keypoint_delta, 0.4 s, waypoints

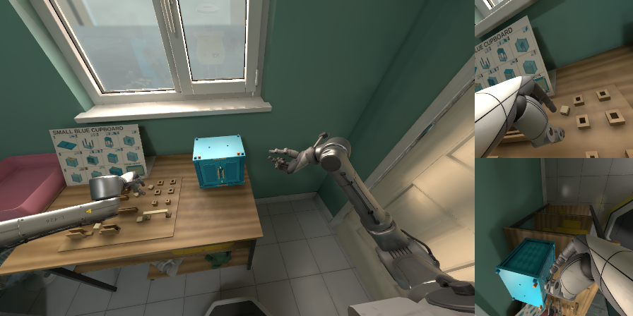R 147 441 497, -89 4 46, 3 100 -2, 7, tips 16 33 134, 17 68 136, 7 47 80, -11 43 71. L -451 618 460, 12 98 15, 45 8 -89, 20, tips 15 -26 134, 16 -76 136, 7 -47 80, -11 -43 71. Base. Head -7 42. Camera 697, 0 67 74, 100 0 0

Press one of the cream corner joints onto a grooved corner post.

R500500500500495500500504500t500500500i500501500m500500500r500500500 L504502555467503473501504482t500500500i500500500m500500500r500500500 B500500500
